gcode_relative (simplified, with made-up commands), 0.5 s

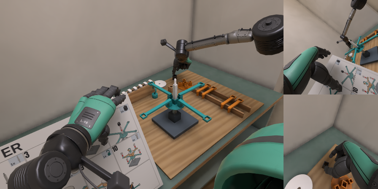R 738 -283 70, 33 10 -94, 31 -95 1, 18, tips 15 24 125, 15 70 126, 6 43 74, -10 40 66, -21 39 59. L 405 250 266, 54 -39 -74, -34 70 -62, 96, tips 15 12 123, 21 -106 124, 4 -106 125, -13 -107 122, -28 -104 102. Base. Camera 75 360 565, 70 -43 -57, -57 -82 -9

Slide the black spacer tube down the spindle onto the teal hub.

T1 G91 G1 X0.9 Y0.5 Z-13.0 A0.2 B0.5 C-0.8 S17.4
